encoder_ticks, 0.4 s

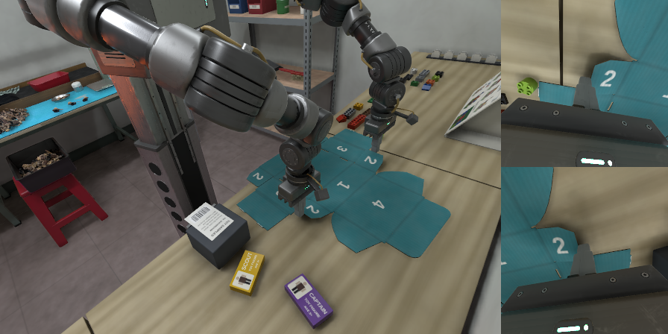R joints 73 8 -123 82 -54 -12 6, 455 -109 33, -1 -2 -100, -36 -93 2, 0. L joints 72 14 -123 50 -51 7 -66, 594 251 35, 1 3 -100, -36 -93 -3, 0. Torso joints 885. Base. Camera 632 -569 596, -44 65 -62, 87 48 -12
2875,2136,645,2978,1436,1913,2121,0,2872,2206,651,2622,1468,2125,1293,0,885,0,0,2048

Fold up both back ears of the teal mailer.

2896,2139,646,3007,1434,1917,2141,0,2890,2218,662,2656,1455,2121,1301,0,886,0,0,2048
